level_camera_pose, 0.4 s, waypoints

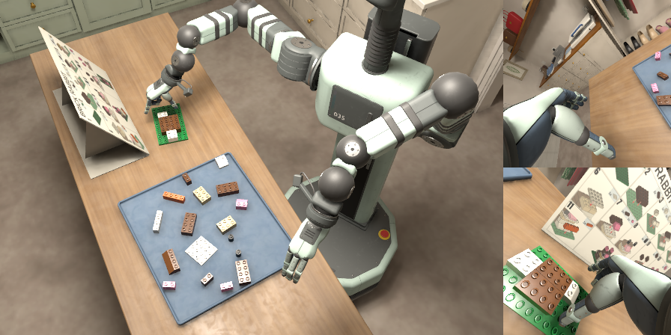R -291 1225 1095, 1 100 -2, -98 1 -22, 59, tips 12 -10 103, 13 87 105, 5 36 67, -8 34 55. L 106 1008 473, 0 100 0, 56 0 83, 81, tips 13 10 103, 18 -89 104, 3 -89 105, -11 -90 102. Base. Camera 1280, 0 82 58, 100 0 0
R427806524501600498402501478059t500500500i500500500m500500500r500500500 L527752368500600500556500583081t500500500i500500500m500500500r500500500 B500500500

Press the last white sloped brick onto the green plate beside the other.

R427804524501600499403501477060i500502499m500500496
